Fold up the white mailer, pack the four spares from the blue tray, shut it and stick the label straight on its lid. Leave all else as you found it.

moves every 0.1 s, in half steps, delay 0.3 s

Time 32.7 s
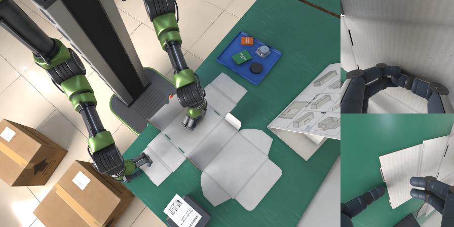C570 R453708263550585513563454563041t500471628i512529631m488529631e398635342 L504711307482589458564543564000t500499623i512496625m488499628e478631399

R512504514 Lt500491493i500512497m500510494
R512504514 Lt500494496i500509499m500507496
R512506514t500496503 Lt500498498i500506500m500504498
R510506514 Lt500501500i500503502m500501500
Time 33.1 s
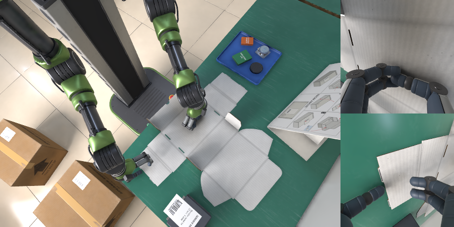C570 R454707264550586513563454563042t500470629i512529631m488529631e397635342 L503711307482589458564543564000t500498623i512497625m488499628e478631399

R510506512 L502514508t500505503i500500504m500498502
R508506512t500497502 Lt500506504i500499505m500496503
R508506512t500498502 Li500499505
R506502510t500500502 Lt500505503
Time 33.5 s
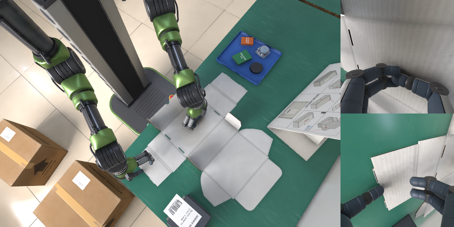C570 R455707265550586513563454563044t500468630i512529631m488529631e397635343 L504711307482589458564543564000t500500624i512496626m488499628e478631399

R504498510 Li500499504m500496502
R504496510t500502501 Lt500498498i500504501m500502499
R504492508t500503500 Lt500491493i500510497m500507495
R504486508t500505499 Lt500487490i500514495m500511492
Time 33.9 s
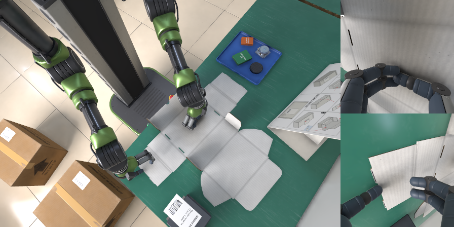C570 R455706265550586512563455563046t500466631i512529631m488529631e397635343 L504711307483589458564542564000t500502625i512495626m488498629e478631399

R504478510t500507499 Lm500511493
R504480510t500508498 Lt500489492
Rt500508498 Lt500490493
Rt500509497 Li500512497m500511494
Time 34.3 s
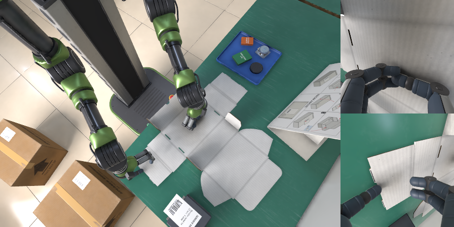C570 R456705266550586513563454563048t500464632i512529631m488529631e397635344 L504711307482589458564542564000t500499623i512496625m488499627e478632399

R504500506t500509497 Lt500490493
Rt500509497 Lt500492495i500509499m500509496
Rt500509497 Lt500496498i500506501m500505498
R506494510t500509497 Lt500499500i500503503m500502500
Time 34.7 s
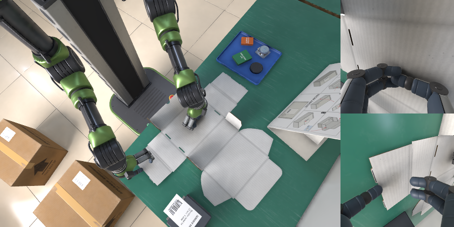C570 R456703266550586513563454563046t500466631i512529631m488529631e396635344 L504711307482589458564542564000t500499623i512498624m488499627e478631399

R510480518 Lt500503502i500500504m500499501
R516466524t500509498 Lt500506504i500497506m500496503
R522456530t500509498 Lt500506504i500497506m500496503
R530454538 Lt500505503i500497506m500496503
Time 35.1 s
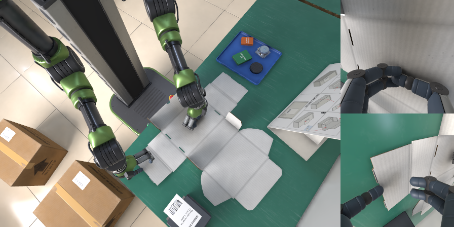C570 R456702266550586513563454563044t500468629i512529631m488529631e396635344 L504711307483589458564542564000t500500624i512498625m488499628e478631399

R536454544 Lt500502501i500499504m500498501
R542456550510502494500t500509498 Lt500494497i500505501m500504498
R546462554520502482500 Lt500488491i500510497m500510493
R548470554530500472500t500503501 Lt500487491i500512497m500511493
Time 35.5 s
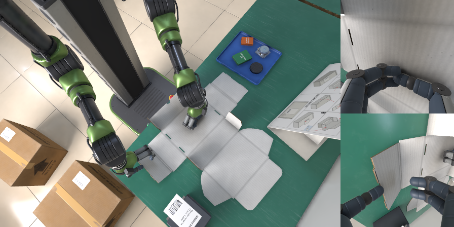C570 R458694269550586512563455563043t500469629i512529631m488529631e395635345 L504711307483589458564542564000t500503625i512497625m488499628e478631399

R548472546534500464500t500495502 Li500512497m500511493
R546484544536500464500t500493502
R542496542534500466500t500493502
R536510536530500470500 Lm500511494
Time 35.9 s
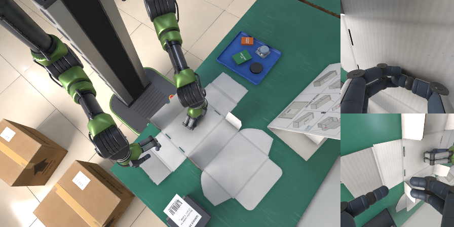C570 R466688277558579520558443558035t500477627i512529631m488529631e394635346 L504711307482589458564543564000t500499623i512498625m488499627e478631399

R528522524524500474500 Lt500491493i500510498m500510494
R514536508518500478500 Lt500494496i500507500m500507497
R496546492512500486500 Lt500497499i500504502m500504499
R482552482506500494500 Lt500501501i500501504m500501501
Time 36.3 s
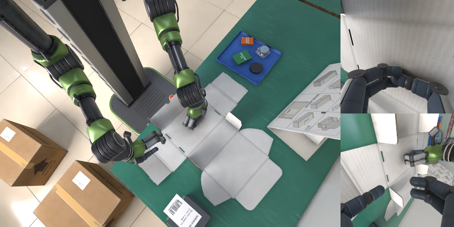C570 R473687284571562534546423545042t500470630i512529631m488529631e395635346 L504711307482589458564542564000t500499623i512498624m488500627e478631399

R474550476 Lt500505503i500498505m500498502
R474546476498500502500 Lt500507504i500496506m500496503
R478540478494500506500 Lt500506503
R480536484486500514500 Lm500496503
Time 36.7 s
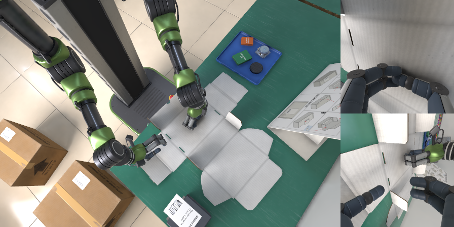C570 R473695283575554538539417539043t500469630i512529631m488529631e397635344 L504711307483589458564542564000t500500624i512498625m488499628e478631399

R482530484478500524500 Lt500498499i500502503m500501500
R480526490472500530500 Lt500491494i500508499m500507496
R480522498468500534500 Lt500487490i500512496m500511492
R484520508466500534500 Lt500488491m500511493
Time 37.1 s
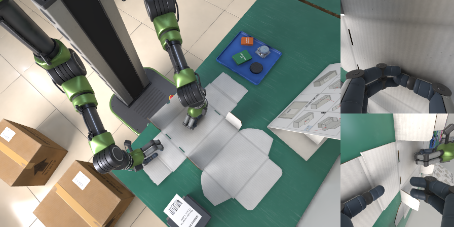C570 R469701279573558536543420543043t500469630i512529631m488529631e398635342 L504711308483589458564542564000t500503624i512497625m488498628e478632399

R494518512466500534500 Lt500489492
R504516516472500528500 Li500511498
R512512518480502520500
R516510520488500512500t500496501 Lt500489493
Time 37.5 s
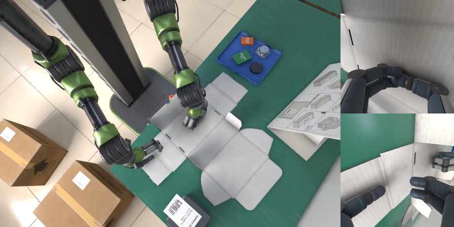C570 R465705278560576524556438555041t500471629i512529631m488529631e396635345 L504711307482589458564542564000t500499623i512498624m488500627e478631399

R518508522 Lt500491493i500510498
R516508520t500496502 Lt500494496i500507500m500507497
Rt500496502 Lt500498499i500504502m500504499
R508508510502500500500t500497503 Lt500501501i500501504m500501501
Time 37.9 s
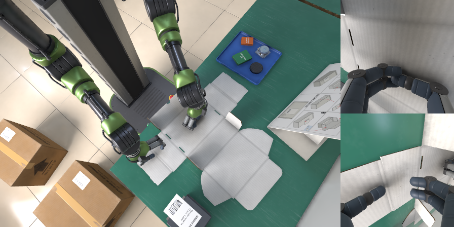C570 R467707280551585513562453562041t500471628i512529631m488529631e393635347 L504711307483589458564542564000t500499623i512499624m488499627e478631399

Lt500505503i500498505m500497502
Lt500506504i500496506m500496503
Lt500506503i500496506m500496503
R502506506t500499503
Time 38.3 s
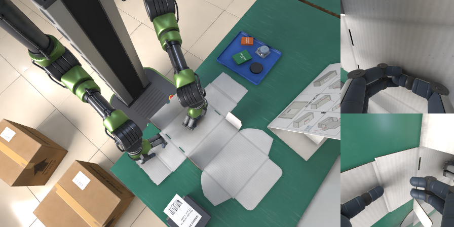C570 R468707281550586512563454563044t500469628i512529631m488529631e393635346 L504711307483589458564542564000t500501624i512498625m488499628e478631399

R488488486 Lt500498499i500501503m500501500
R470466460t500500503 Lt500491493i500507499m500507495
R448460432 Lt500487490i500511496m500511492
R434468416t500501499 Lt500488491
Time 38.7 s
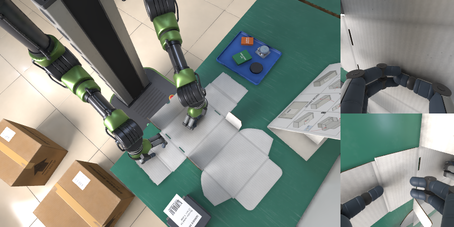C570 R468706281549586512563455563044t500468629i512529631m488529631e393635346 L504711307483589458564542564000t500503625i512497625m488498629e478631399

R432496420 Lt500489492i500511497
R440518432t500501498 Lt500490493i500511498m500511494
R460530458 Lt500490493
R480532482 Li500511498
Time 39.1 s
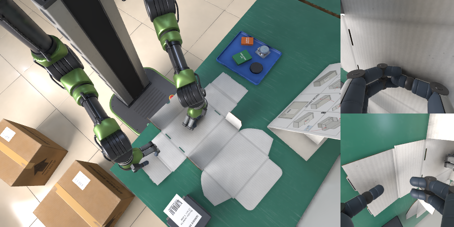C570 R460701271550585514563453562044t500468631i512529631m488529631e395635346 L504711307482589458564542564000t500499623i512498624m488499627e478631399

R496524496 Lt500491493i500510498m500510494
Lt500494496i500507500m500507497
Lt500498499i500504502m500504499
Lt500501501i500501504m500501501
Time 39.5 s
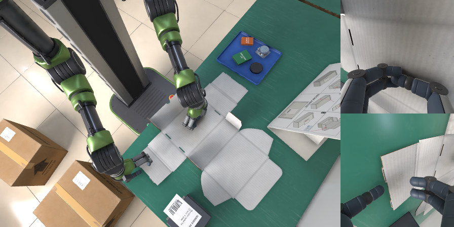C570 R453706264551585514562453562043t500469630i512529631m488529631e397635342 L504711307483589458564542564000t500499623i512498624m488500627e478631399

Lt500505503i500498505m500497502
Lt500506504i500496506m500496503
R502498504 Lt500506503m500496503
R504494508
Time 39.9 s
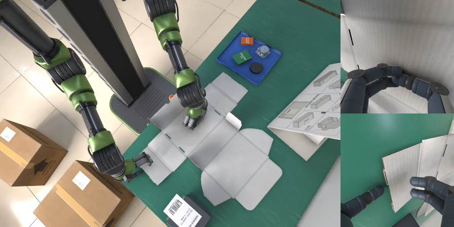C570 R454707264550585514563453562043t500469630i512529631m488529631e398635342 L504711307483589458564542564000t500500624i512498625m488499628e478631399

R508492510 Lt500499499i500502503m500501500
R510492512 Lt500491494i500507499m500507496
R512494510 Lt500487490i500511496m500511492
R510496510 Lt500488491i500511497m500511493
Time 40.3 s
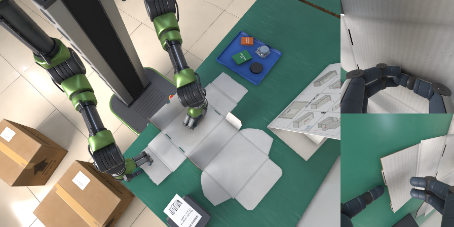C570 R454706264550585514563453562043t500469630i512529631m488529631e397635342 L504711307483589458564542564000t500503624i512497625m488498628e478631399

R508494508 Lt500489492
R506492508t500501500 Li500511498
R506488506t500502500
R506484508
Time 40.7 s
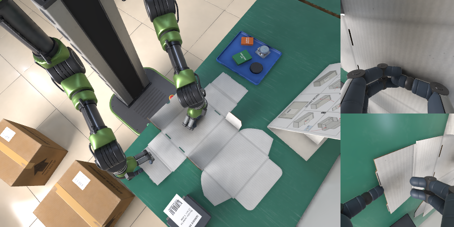C570 R455706266550585514563453562044t500468630i512529631m488529631e397635343 L504711307483589458564542564000t500499623i512498624m488500627e478631399

R508480508t500503499 Lt500491494i500509499m500509495
R512472512t500504499 Lt500494496i500507500m500507497
R516466516 Lt500498499i500504503m500504499
R520458520t500504500 Lt500501501i500501504m500501501
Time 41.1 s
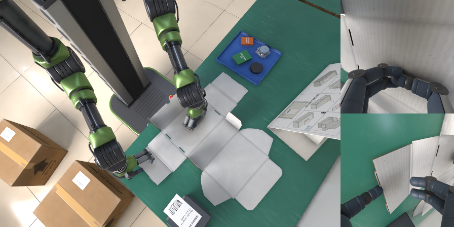C570 R456703266550585513563453562045t500467630i512529631m488529631e397635344 L504711307483589458564542564000t500499623i512499624m488500627e478631399

R520462522t500504500 Lt500505503i500497505m500497502
Lt500506504i500496506m500496503
Lt500506503i500496506m500496503
R502496502
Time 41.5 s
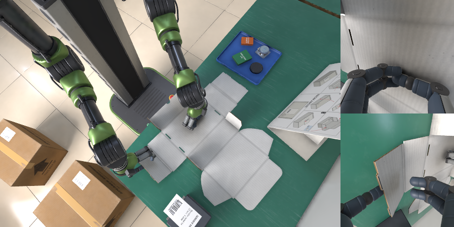C570 R458698268550585513563453562042t500470629i512529631m488529631e396635345 L504711307483589458564542564000t500501624i512498625m488499628e478631399

Rt500500501 Lt500499499i500502503m500502500
Rt500499500 Lt500491494i500507499m500508495
Lt500487490i500511496m500511492
Lt500488491i500511497m500511493
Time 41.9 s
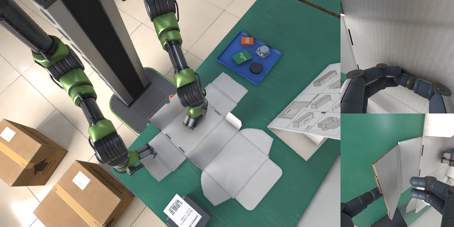C570 R459696270550585514563453562041t500471629i512529631m488529631e395635345 L504711307483589458564542564000t500503624i512497625m488498628e478631399

Lt500489492
R502498500
Rt500499500 Li500511498
hold
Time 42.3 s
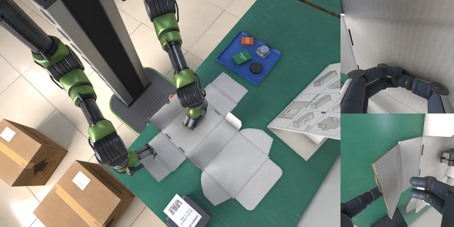C570 R459696270550585514563453562042t500470630i512529631m488529631e395635345 L504711307483589458564542564000t500499623i512499624m488500627e478631399

R502500502
Lt500493495i500508500m500508496
Lt500496497i500505501m500505498
R502498504 Lt500499500i500502503m500502500
R510488514502500498500t500501500 Lt500503502i500499505m500499502
R522476526504500496500 Lt500507504i500496506m500496503
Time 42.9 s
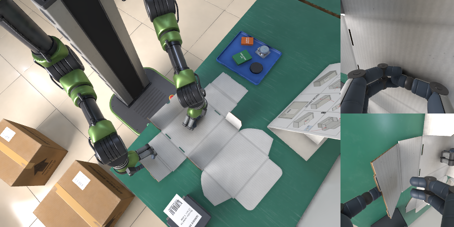C570 R459696269550585514563453562043t500469630i512529631m488529631e395635345 L504711307483589458564542564000t500499623i512499624m488500627e478631399

R534466536510500490500 Li500496506m500496503
R540464542516500484500 Li500496506m500496503
R546470544524500474500 Lt500499499i500501503m500501500
R546478544530500470500 Lt500492494i500507500m500507496
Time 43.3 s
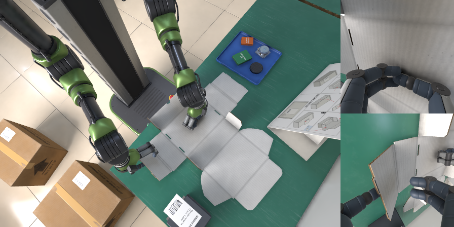C570 R462693272552584515562451562043t500469630i512529631m488529631e395635345 L504711307483589458564542564000t500502624i512497625m488498628e478631399

R544488542532500466500 Lt500487490i500511497m500511493
R540496538532500468500 Lt500488491i500511497m500511493
R532508532530500470500t500502499 Lt500489492
R524520526526500472500
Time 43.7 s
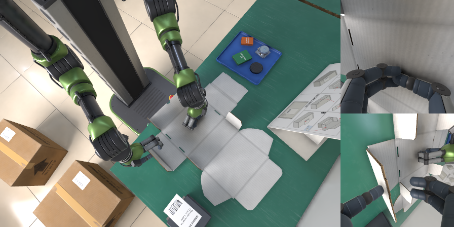C570 R469688279562574525555436554043t500469630i512529631m488529631e395635346 L504711307483589458564542564000t500501623i512498625m488499628e478631399

R508534512520500480500 Li500510498
R492546494t500501500 Lt500489493i500511498
R480550482 Lt500491494i500510499m500510495
R474550478t500500501 Lt500494496i500507500m500507497
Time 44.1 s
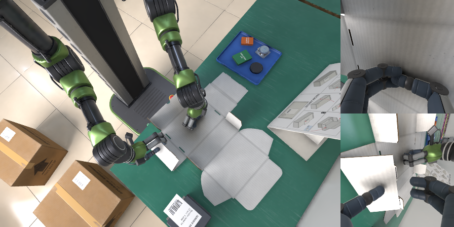C570 R474690284573558536542420542042t500470629i512529631m488529631e396635345 L504711307483589458564542564000t500499623i512499624m488500627e478631399

R476544480496500504500t500499501 Lt500498498i500504502m500504498
R480540482490500508500t500498501 Lt500502501i500501504m500500501
R482534484482500518500t500497502 Lt500505503i500498505m500498502
R484528486474500526500t500496502 Lt500506504i500496506m500496503
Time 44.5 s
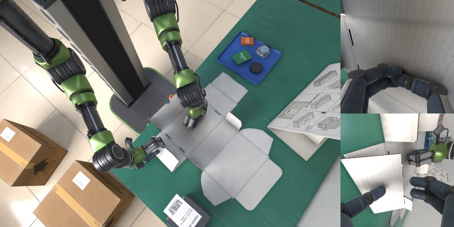C570 R471697281575554538540417539040t500472628i512529631m488529631e397635342 L504711307483589458564542564000t500499623i512499624m488500627e478631399

R482524494468500532500t500496502 Lt500506503i500496506m500496503
R482522504466500534500t500499500 Li500496506
R488520512466502534500 Lt500499499i500502503m500502500
R498518514468502532500 Lt500491494i500507499m500507495
